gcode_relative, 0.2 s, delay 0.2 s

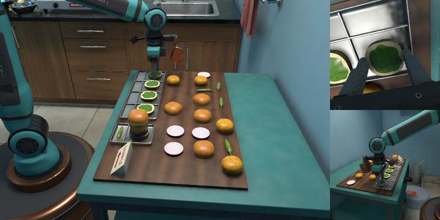R 556 214 36, 0 0 -100, -3 100 0, 55. Base. Camera 712 -794 518, -10 83 -55, 99 11 -1

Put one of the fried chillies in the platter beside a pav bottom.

G91 G1 X0.1 Y-0.1 Z1.1 A0.0 B0.0 C0.0 S70.5
